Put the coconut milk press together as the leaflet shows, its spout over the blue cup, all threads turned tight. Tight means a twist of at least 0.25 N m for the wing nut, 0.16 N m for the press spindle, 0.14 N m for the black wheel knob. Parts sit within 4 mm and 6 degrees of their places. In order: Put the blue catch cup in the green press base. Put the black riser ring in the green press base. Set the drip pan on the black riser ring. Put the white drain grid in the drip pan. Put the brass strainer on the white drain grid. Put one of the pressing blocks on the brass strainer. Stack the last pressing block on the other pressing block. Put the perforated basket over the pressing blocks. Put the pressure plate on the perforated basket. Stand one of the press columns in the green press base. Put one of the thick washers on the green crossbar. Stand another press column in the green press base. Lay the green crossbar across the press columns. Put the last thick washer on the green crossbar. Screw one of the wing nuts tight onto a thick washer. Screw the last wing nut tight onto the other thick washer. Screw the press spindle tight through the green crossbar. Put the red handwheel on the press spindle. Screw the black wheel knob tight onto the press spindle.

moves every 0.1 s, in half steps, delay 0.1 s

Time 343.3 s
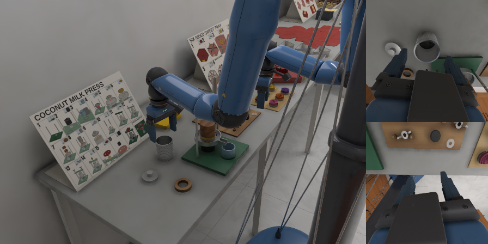C532 R573669543500600500541500591061e630613487 L472672499500600500573500568088e526613440

hold
L500500500
L500508500
L500518500
L500532500
L500542500
L502540499
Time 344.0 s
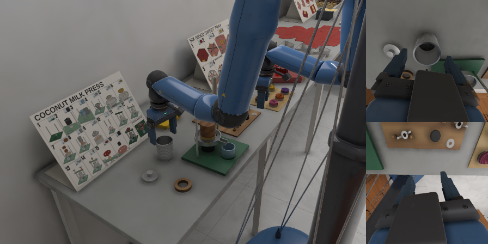C532 R573669543500600500541500591061e630613487 L472676499500600500573500568088e525613440

L500532500
L500522500
L502514499
hold
L500502500
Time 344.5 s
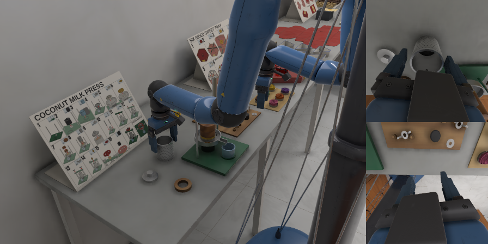C532 R573669543500600500541500591061e630613487 L472684499500600500573500568088e525613440

L500500500500500500467
hold
hold
hold
hold
hold
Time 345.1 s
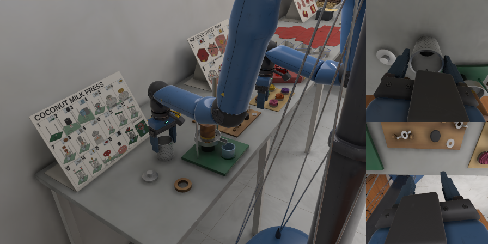C532 R573669543500600500541500591061e630613487 L472685499500600500573500568070e525613440

hold
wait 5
L500492500
L500482500
L493464499500498500500
L482446495500496500500
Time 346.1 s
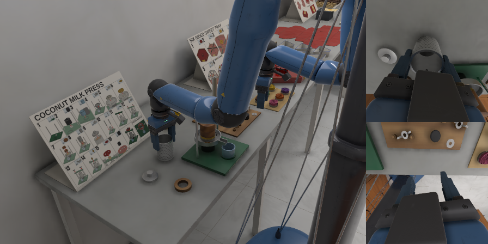C532 R573669543500600500541500591061e630613487 L472682499500600500573500568068e525613440

L467430492500494500500
L455422489500492500500
L453426490500492500500
L455436490500494500500
L463448491500496500500
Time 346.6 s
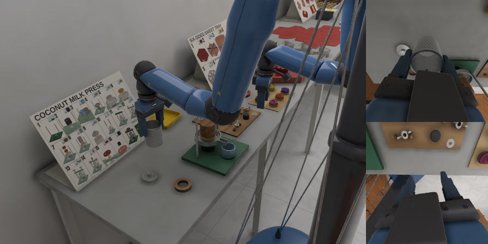C532 R573669543500600500541500591061e630613487 L461663496500600501569500573068e521612442

L470460492500496500500
L480472494
L489482496
hold
hold
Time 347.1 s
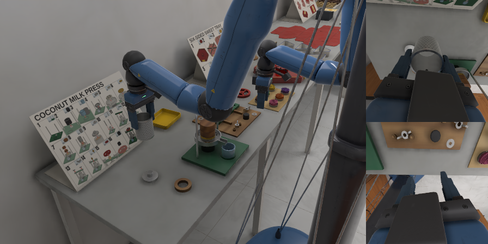C532 R573669543500600500541500591061e630613487 L455655495500600501567499574068e516611444

hold
B496499500
B485497500
B470494500
B457491500
B449489500
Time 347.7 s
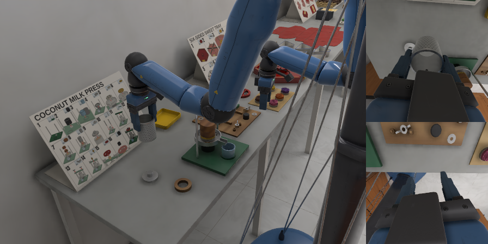C532 R577669540501600500541500591061e635613483 L459656492501600500567499574068e521611441

B447489500
B452490501
B463492501
B479495500
hold
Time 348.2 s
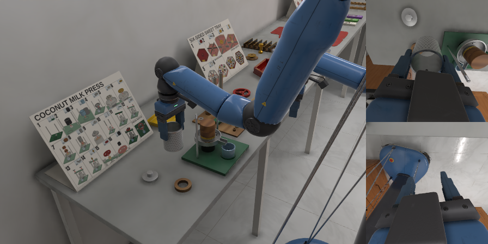C532 R601668522499600501541499591061e657613467 L484654473499600501567500574068e543611424

hold
hold
hold
hold
hold
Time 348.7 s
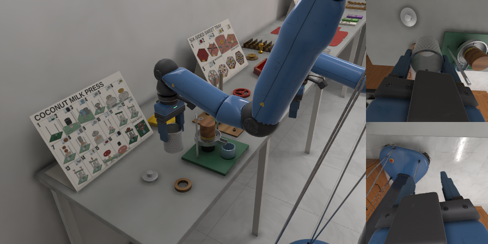C532 R600669523500600500541500591061e658613466 L482656475501600500567499574068e544611424

hold
hold
hold
hold
L502490513503500501500
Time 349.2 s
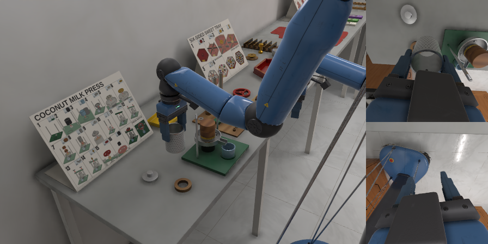C532 R601669522500600500541500591061e658613466 L483655474500600501567500574068e544611424

L508478525506500504500
L514462547511500508500
L518450569515500513500
L523446584515500513500
L532450589511500510500
